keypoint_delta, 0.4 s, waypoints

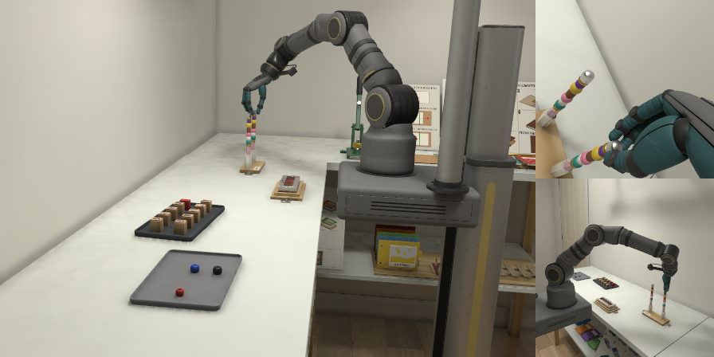R -36 200 1757, 0 100 0, -93 0 -36, 8, tips 12 28 105, 20 49 106, 5 47 106. Base. Camera 1174, 1 23 97, 100 -3 0

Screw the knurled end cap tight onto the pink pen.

R500501497495499483508499515t501512497i499495498m500497497 B500500500
